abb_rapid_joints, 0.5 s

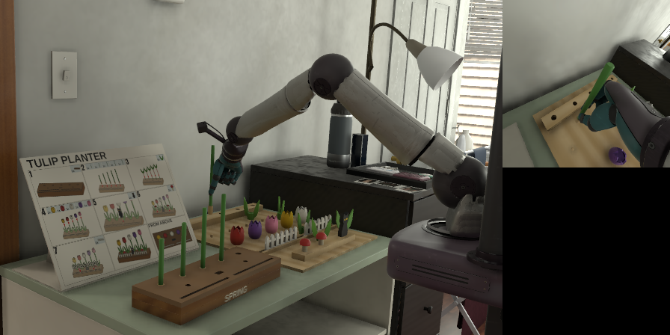R joints -23 54 -35 71 1 27 75, 762 -15 130, 31 18 -93, 51 -86 0, 0, tips 16 36 124, 17 55 126, 7 45 62, -10 43 56, -22 42 51. Torso joints 613. Base. Camera -331 1245 495, 60 -78 -17, -79 -61 5
MoveAbsJ [-23.3,54.2,-35.0,71.2,1.2,26.9,74.7], vmax, fine, tool0;
g_MoveTo 0.0;
Set_thumb [15.6,36.0,124.2];
Set_index [16.7,55.4,126.0];
Set_middle [6.6,44.8,62.4];
Set_ring [-9.9,42.8,55.8];
Set_little [-21.9,42.1,50.5];
Set_torso [612.5];
Set_base [0.0,0.0,0.0];

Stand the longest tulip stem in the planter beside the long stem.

MoveAbsJ [-48.4,43.9,-47.4,96.5,-2.3,21.1,85.0], vmax, fine, tool0;
Set_thumb [17.9,51.1,119.1];
Set_index [19.0,39.7,119.9];
Set_middle [6.6,44.4,63.2];
Set_ring [-10.1,43.1,55.7];
Set_little [-21.6,42.1,50.4];
Set_base [0.0,0.1,0.0];
